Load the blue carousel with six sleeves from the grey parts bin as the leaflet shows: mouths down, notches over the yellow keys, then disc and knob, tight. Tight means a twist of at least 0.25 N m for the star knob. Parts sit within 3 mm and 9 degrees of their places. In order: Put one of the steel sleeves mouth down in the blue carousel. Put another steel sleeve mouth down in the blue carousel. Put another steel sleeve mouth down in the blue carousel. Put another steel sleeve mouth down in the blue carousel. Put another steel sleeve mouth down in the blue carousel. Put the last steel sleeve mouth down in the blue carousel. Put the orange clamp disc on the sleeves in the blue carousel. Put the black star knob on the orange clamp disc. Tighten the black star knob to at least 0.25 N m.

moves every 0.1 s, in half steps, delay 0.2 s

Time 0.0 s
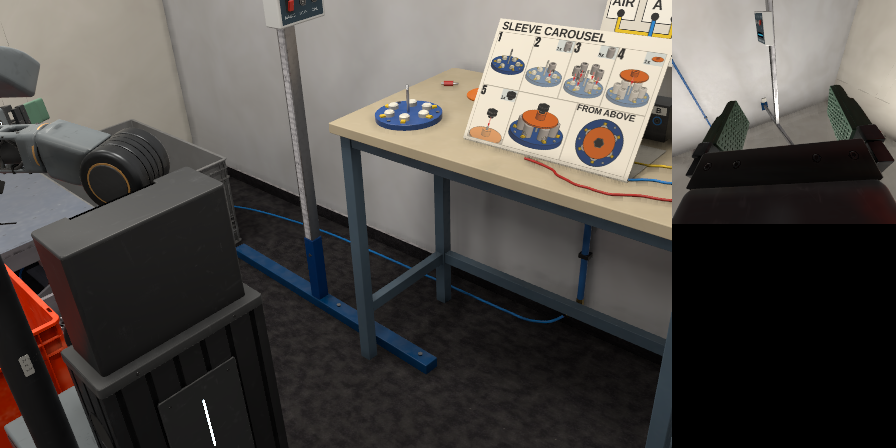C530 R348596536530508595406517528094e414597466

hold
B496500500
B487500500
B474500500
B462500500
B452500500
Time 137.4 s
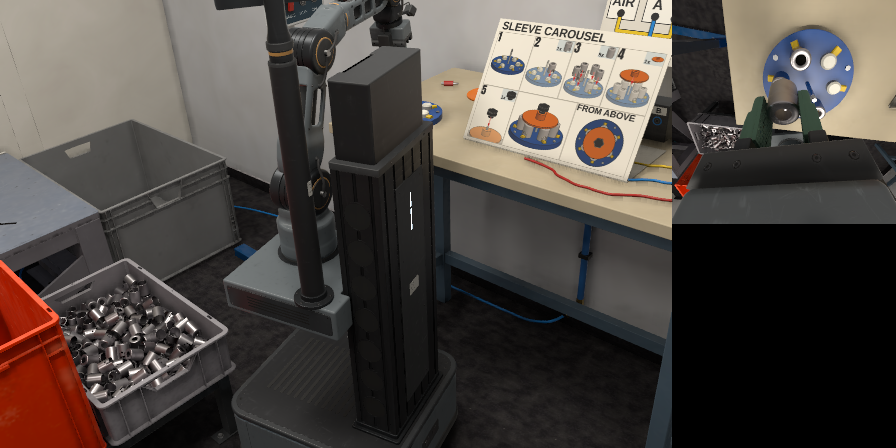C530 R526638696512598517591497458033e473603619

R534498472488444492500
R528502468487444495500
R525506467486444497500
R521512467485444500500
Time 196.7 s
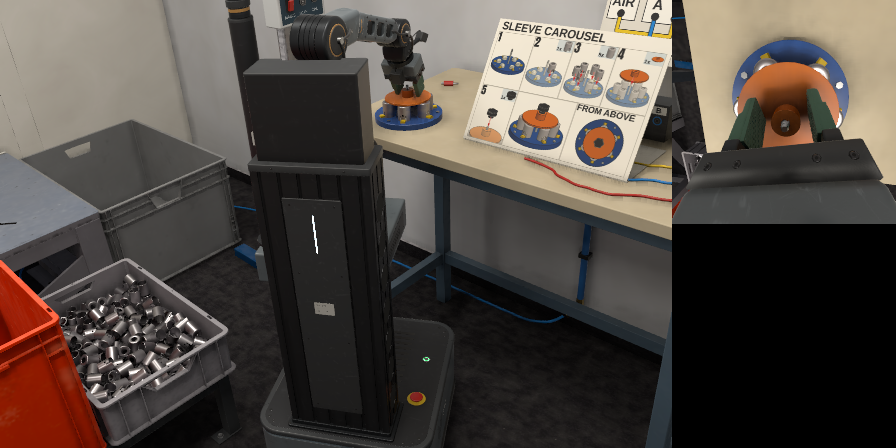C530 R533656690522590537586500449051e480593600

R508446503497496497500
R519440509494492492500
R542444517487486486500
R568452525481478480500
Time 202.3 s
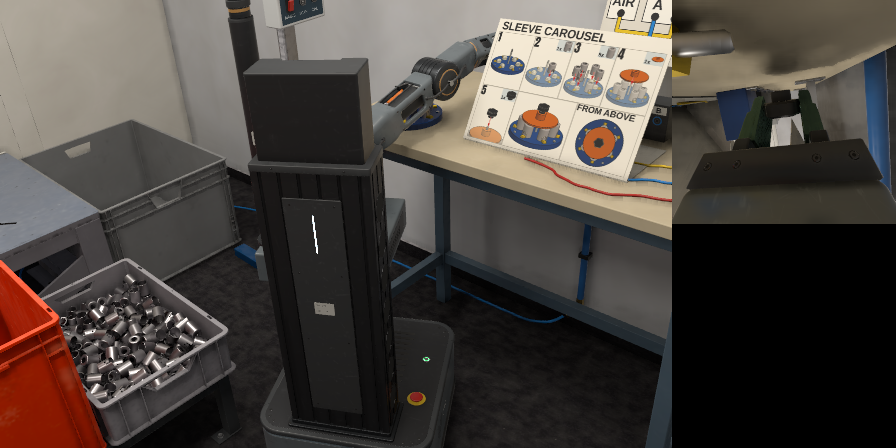C530 R642663687558560445569499572034e547640662

R427482553537522506500
R407498562543528508500
R393508561543536510500
R386514558543542514500
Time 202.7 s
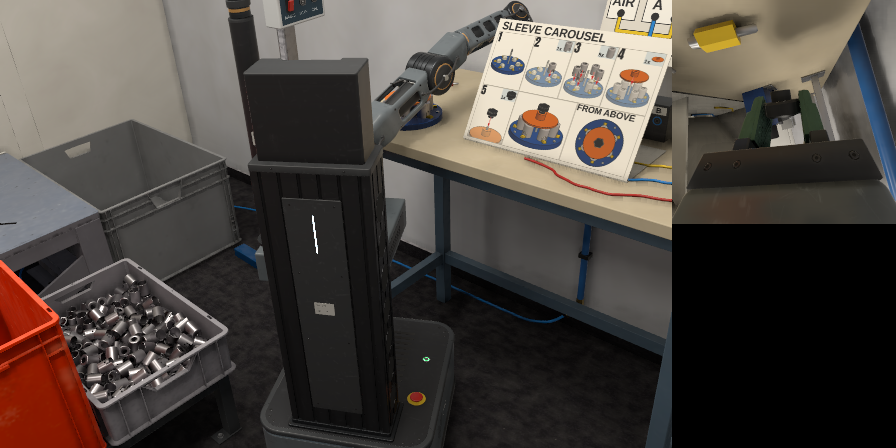C530 R630657697550573454578485560034e544637664

R381512547538544517500
R380508534532548519500
R385504521526552519500
R387500510522554521500
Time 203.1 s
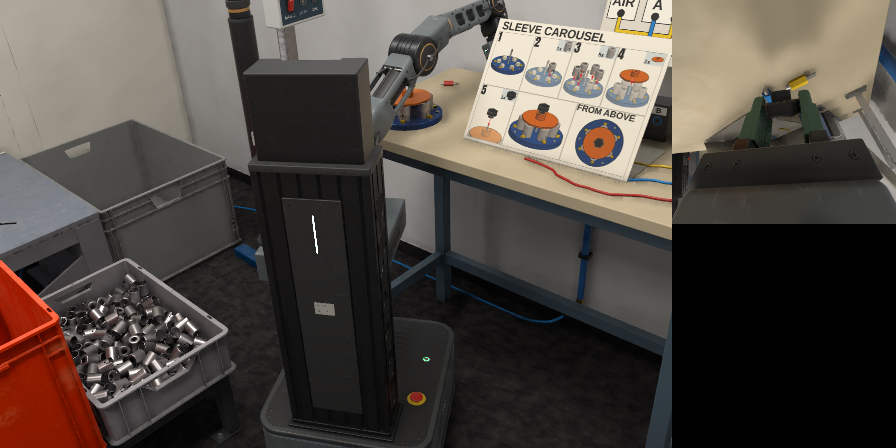C530 R605659709529589466594480527034e534624664

R392494501516554522500
R401488492511556521500
R408484487508558523500
R413480481505558522500
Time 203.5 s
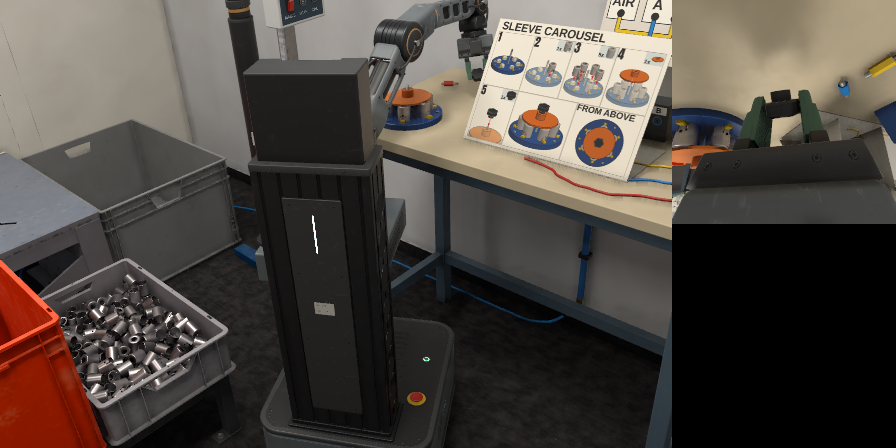C530 R580658711503596474599493485034e526613659

R420476476501556523500
R425470473499556524500
R434468472495556524500
R439464470493556525500
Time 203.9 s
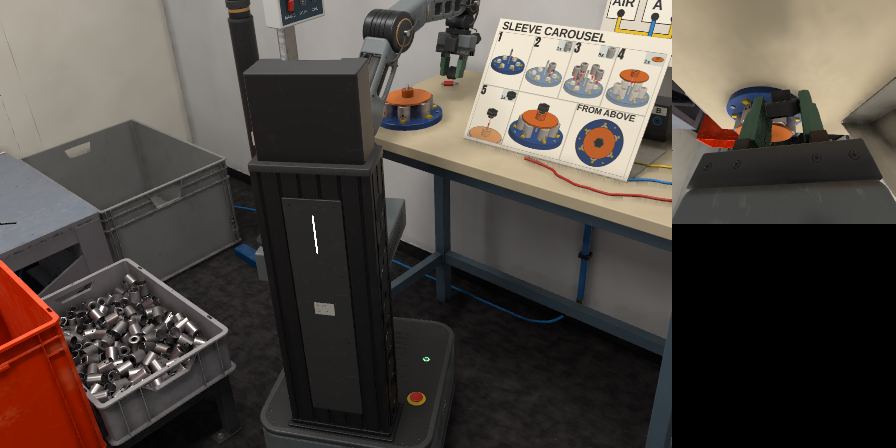C530 R561653706477596481583509445034e519605652

R443460468491556525500
R446458466490554526500
R449458467488554527500
R451456467486552528500
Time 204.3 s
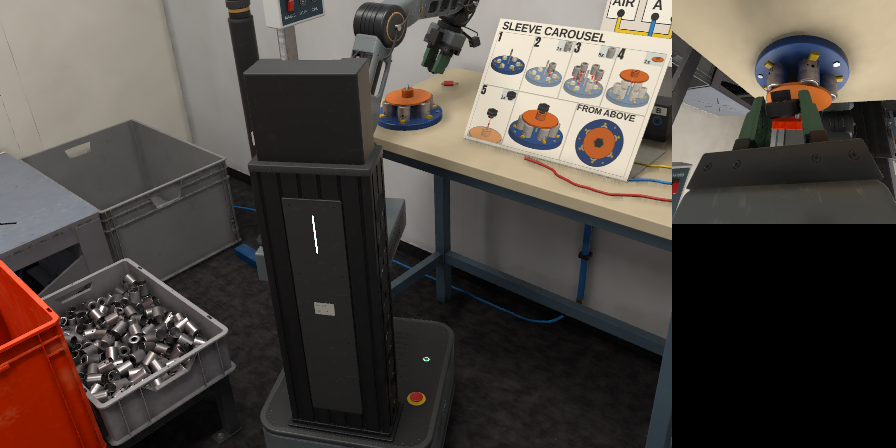C530 R548645700454589492550518415034e514599643

R453458466485550530500
R455462467483548531500
R460468472483544531500
R464476476484540529500
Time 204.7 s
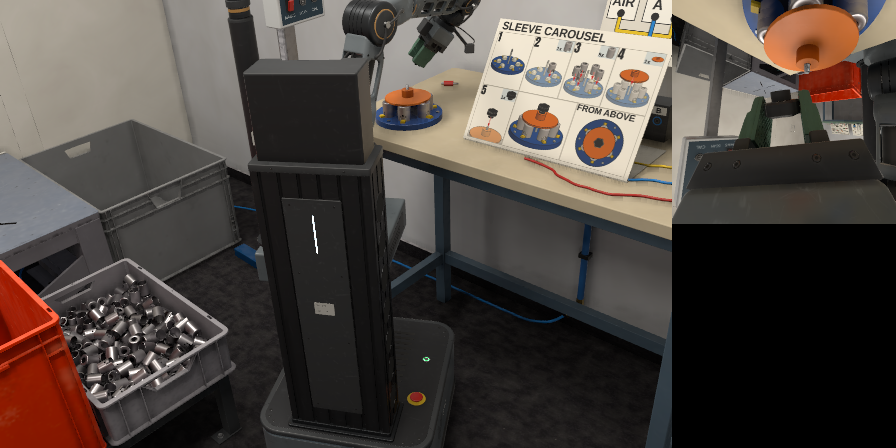C530 R537636693435576505510515402034e508594634

R472494480487532525500
R478518485491524519500
R486532493493516514500
R494536496497508508500
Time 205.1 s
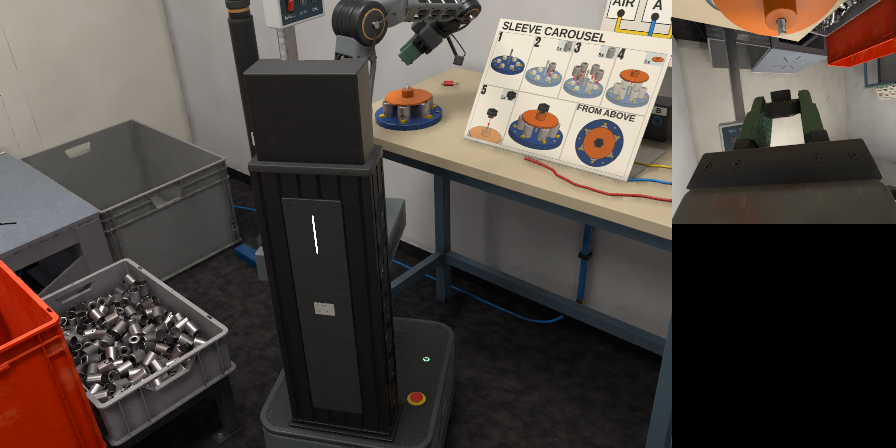C530 R529633688424563517481503402034e503592627

R499528498
hold
hold
hold
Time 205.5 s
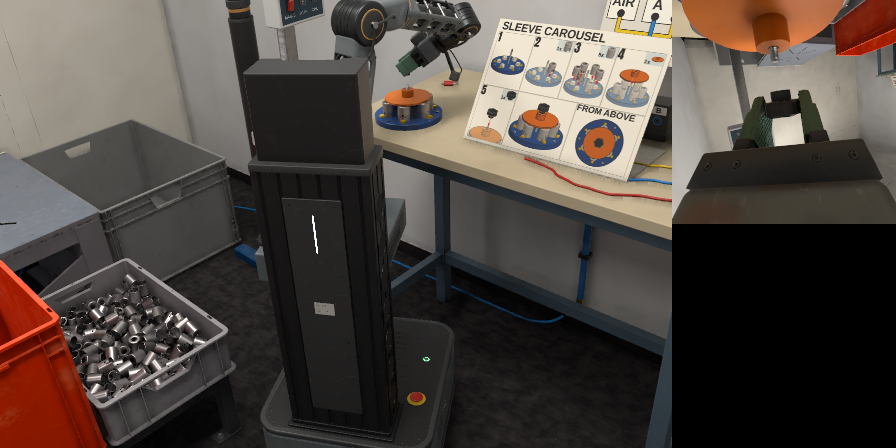C530 R528639687422559520475500403034e502592626

R501506502
R501514502
R500518500
R500518500
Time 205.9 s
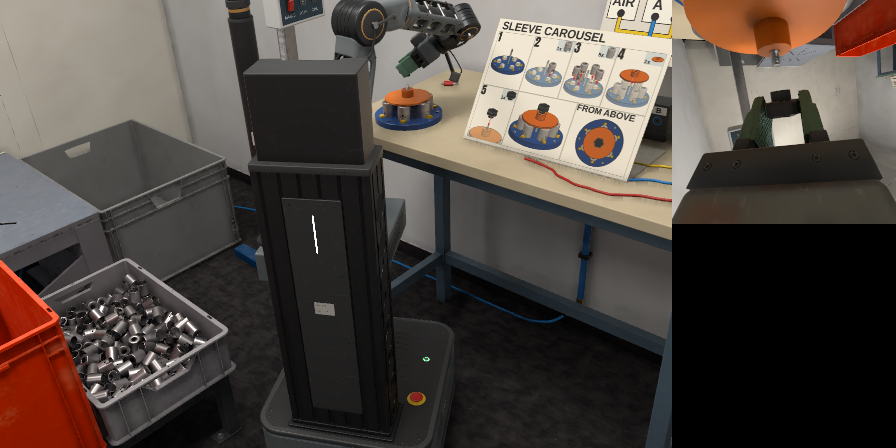C530 R528640688422559520475500403034e502592626

R502518499
R502518499
R500516500
R500514500
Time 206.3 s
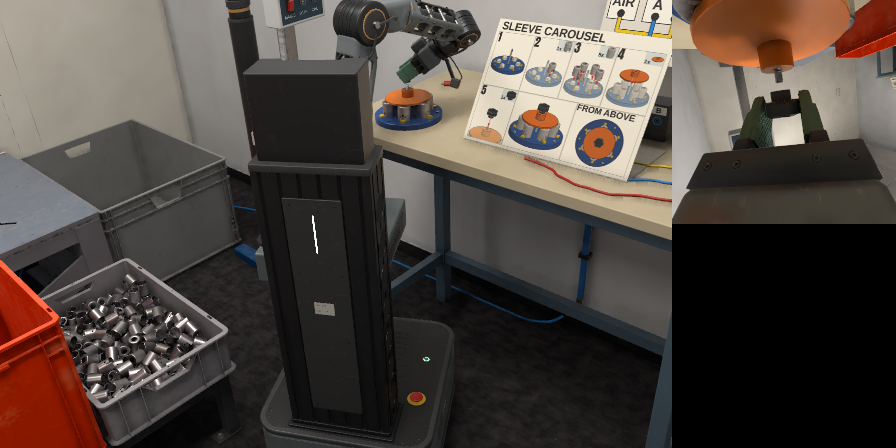C530 R528644687422559520476500403034e503592627

R500512500
R501512502
hold
R499502503
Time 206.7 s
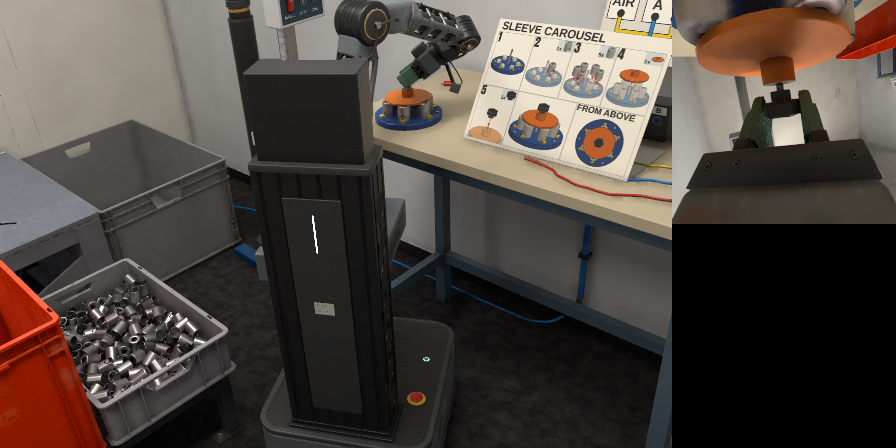C530 R528648687422559520475500403034e504592628

hold
hold
R499502503500512500500
R500502504500526500500
R501502506500538500500
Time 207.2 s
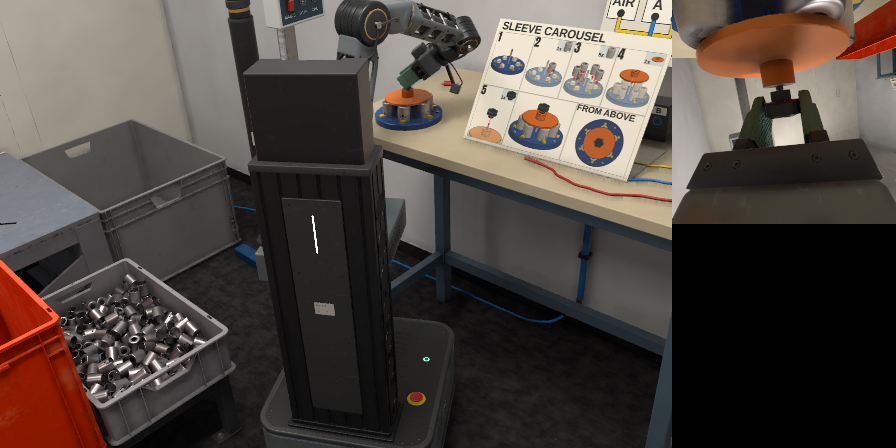C530 R528648687422559521475500403034e504592628

R502502506498546501500
R502502506498552501500
R503502507500558500500
R504502505498560501500
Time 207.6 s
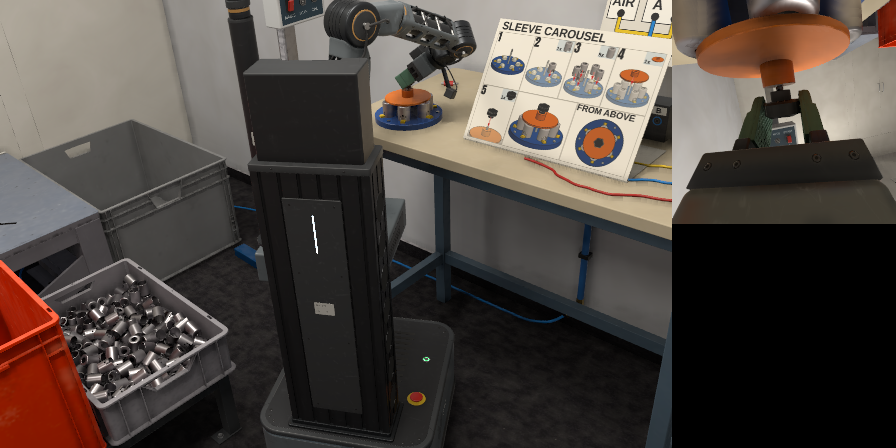C530 R529648688430559540451500413034e498591622

R504502505498560501500
R504502505498556501500
R503502503498548501500
R503502501498538501500
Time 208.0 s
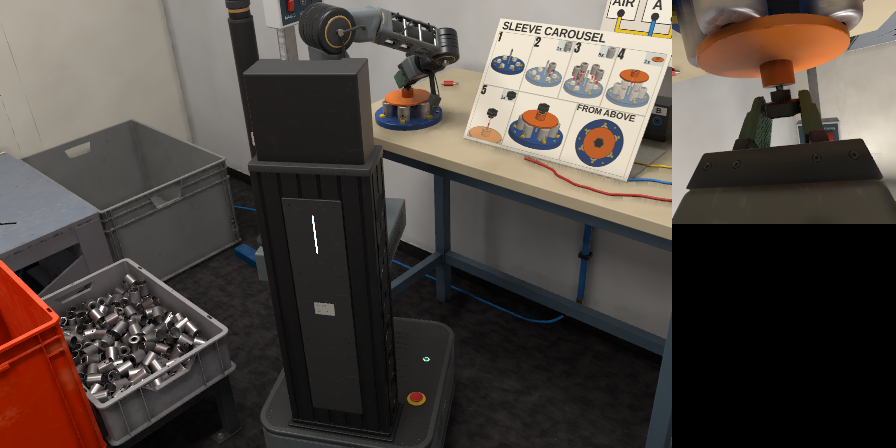C530 R530648689458559569415500448034e485591613

R503502501498528501500
R502502499498516501500
R500502500
hold
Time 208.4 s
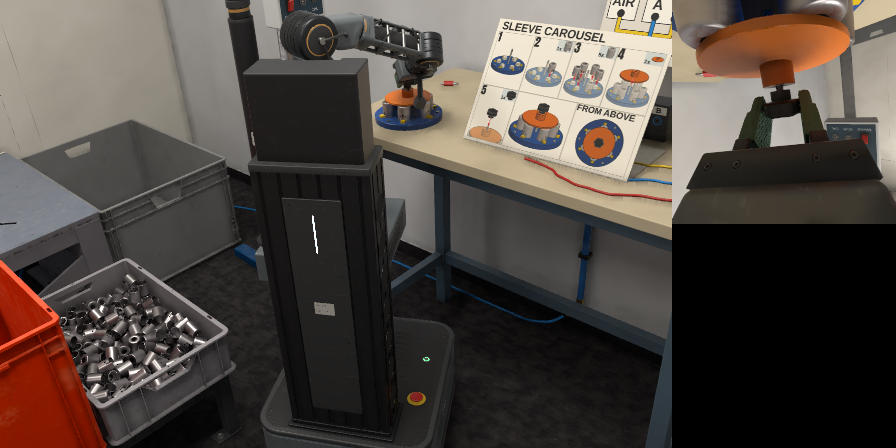C530 R530648690478559578404500472034e475592607

hold
R500502500498500501518
hold
hold
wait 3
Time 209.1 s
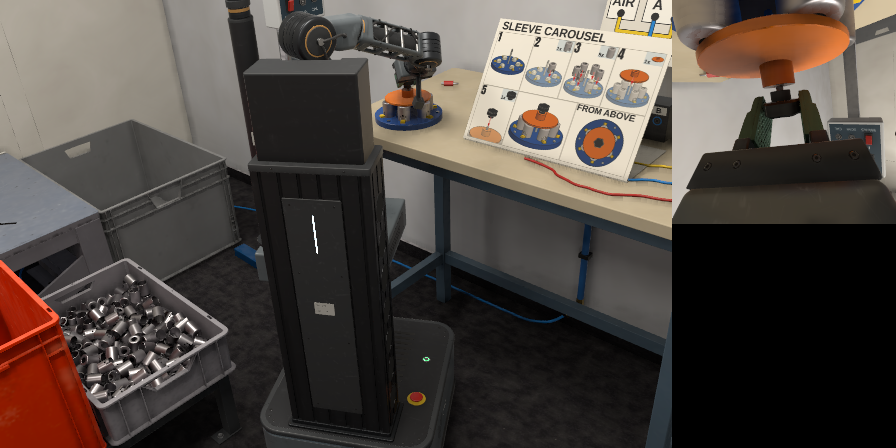C530 R530648690479559578404500473035e474593606

hold
hold
R498500501499492498500
R497500499497478499500
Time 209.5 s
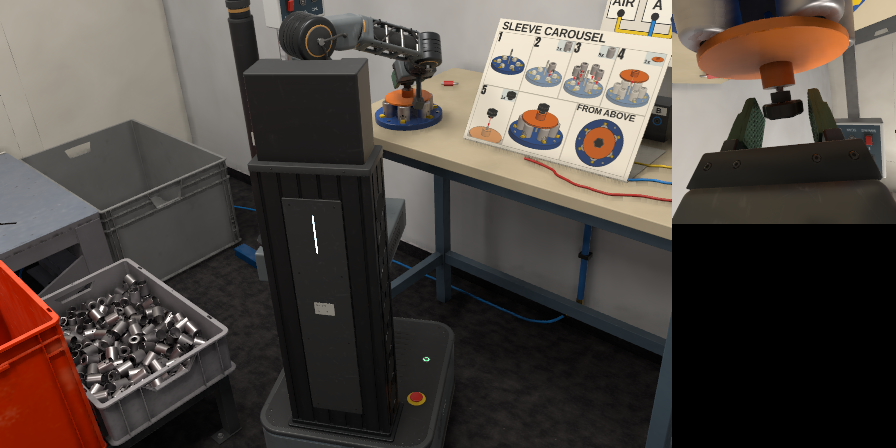C530 R530648690478560577404500473052e474593606

R497500499495466498500
R497500499494458496500
R495500498491448495500
R494502496491440495500
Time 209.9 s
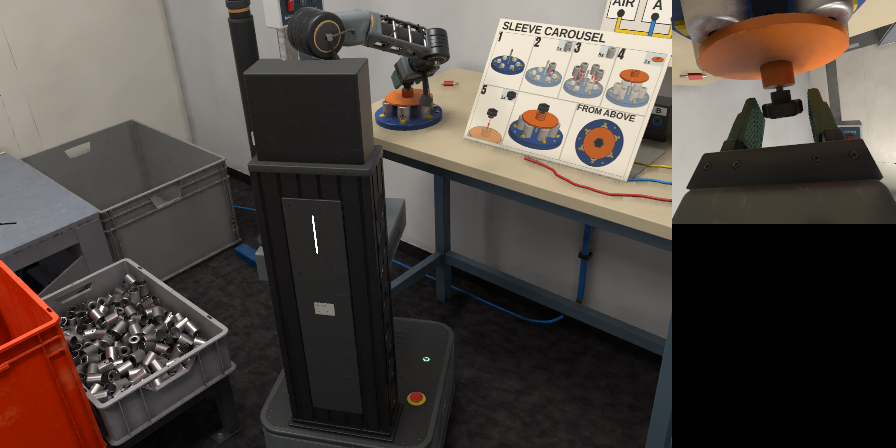C530 R530648689465562570411500455052e479592609

R496502495492434492500
R496502495492434491500
R496502495494434492500
R498502494496432491500
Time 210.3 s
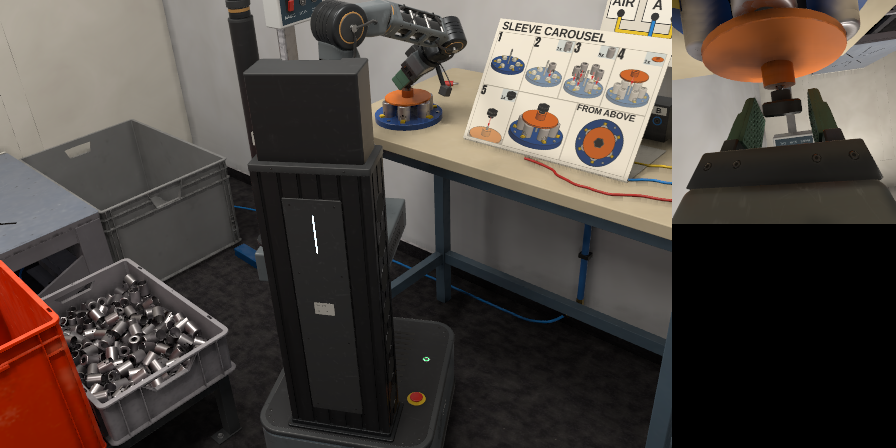C530 R529648689444568547436501423052e491590617

R499502494497434488500
R499500494497436488500
R499500494500434489500
R502502495502434488500
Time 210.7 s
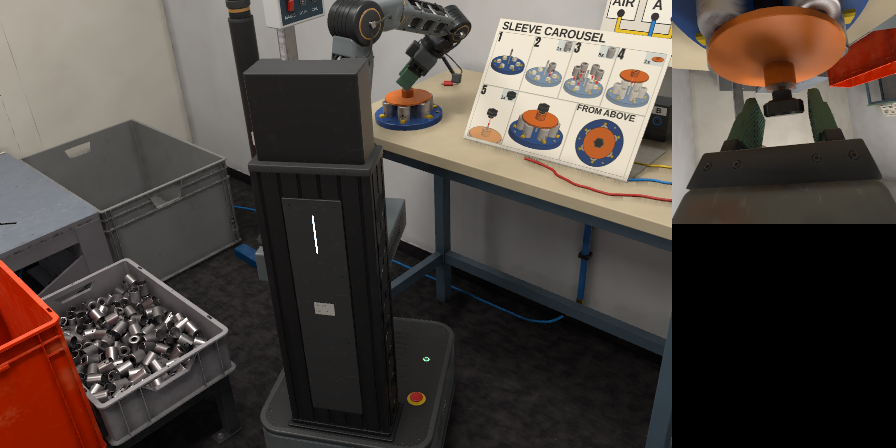C530 R528649687434575508488500401052e500592626

R502502495502432488500
R502502495504434489500
R505502496507436491500
R505500496507434491500
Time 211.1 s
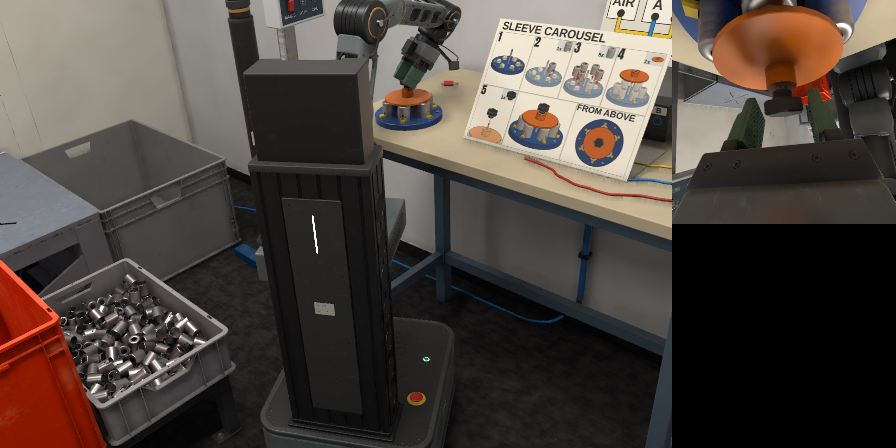C530 R529649686445581477539500408052e503593632

R505502496507434491500
R506502498509434492500
R504500498510434493500
R504500500511434495500
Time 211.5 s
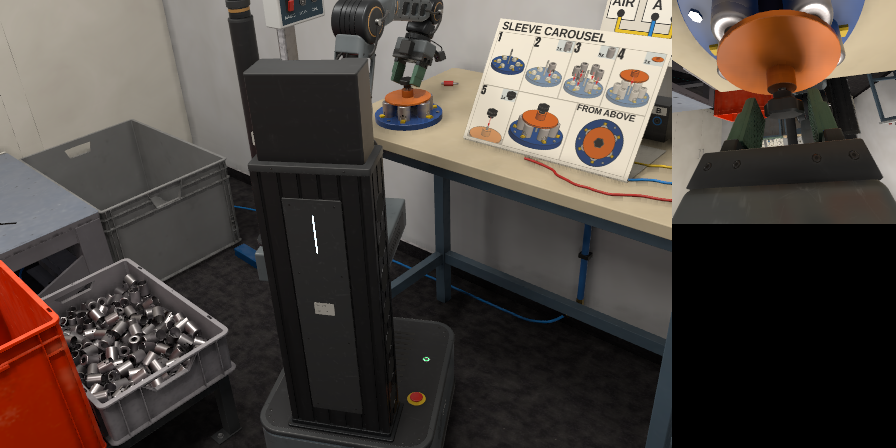C530 R530649685468586459579500439052e502593635

R504502500512434497500
R504502500512434497500
R504500500513434499500
R505500502512434502500
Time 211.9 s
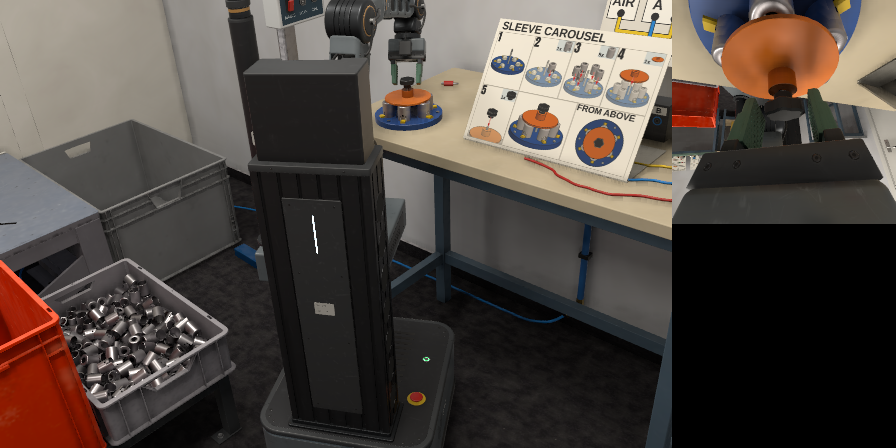C530 R531650685494590457599500486052e498592632

R503502503512434502500
R503502503511434504500
R501500502511434506500
R502502504509434507500
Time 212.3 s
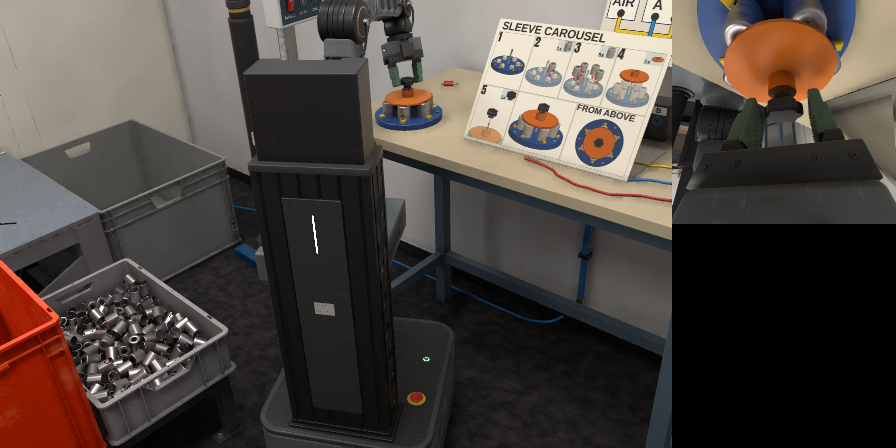C530 R532650685513594468593500537052e494591625

R502502504509434507500
R502502504508434509500
R499500503507434510500
R499500503505434511500
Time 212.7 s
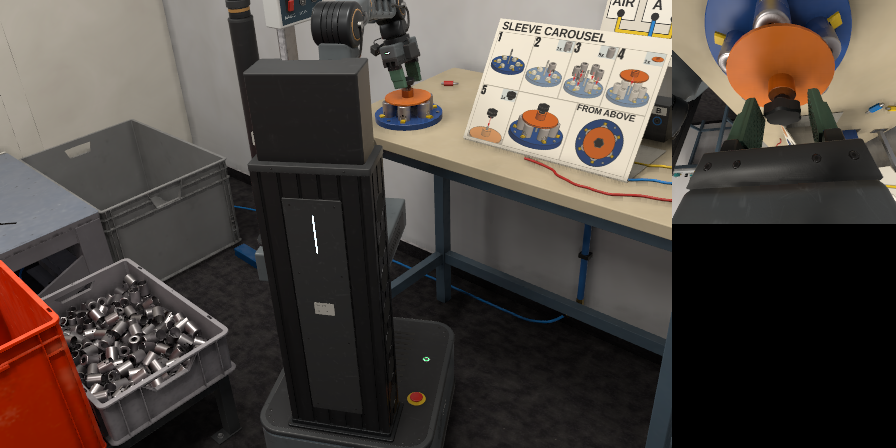C530 R532650686520596481567500574052e491590618

R499502503505434511500
R499502503503434512500
R498502501501434513500
R498502501499434513500
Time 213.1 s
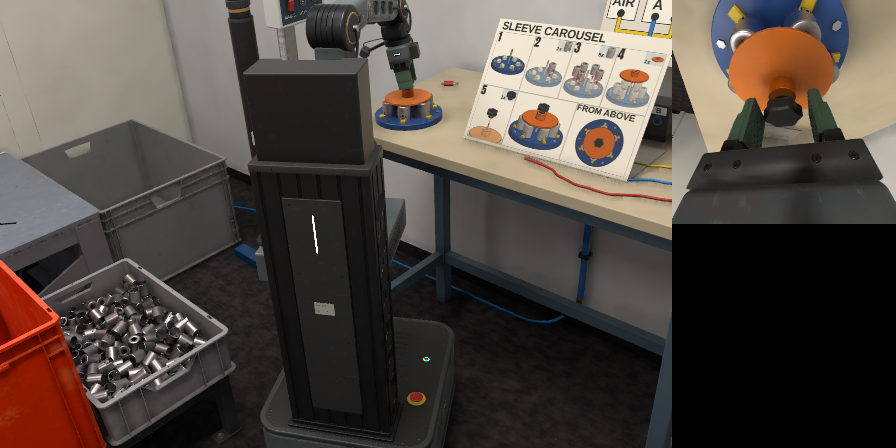C530 R532651687517599497516500599052e488590613

R498500501498434512500
R498500501498436510500
R498502501496440511500
R500502500495448509500
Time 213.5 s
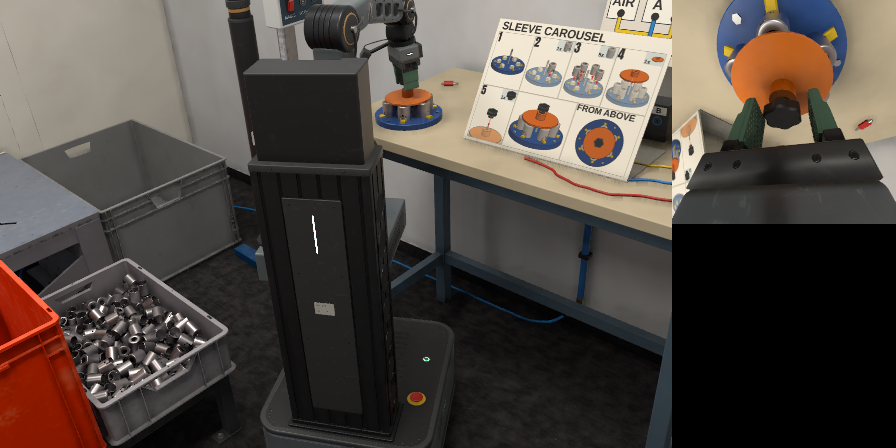C530 R532651687508600503466500594052e488591612

R500502500496458506500
R499500498495466504500
R499500498497478503500
R500500500
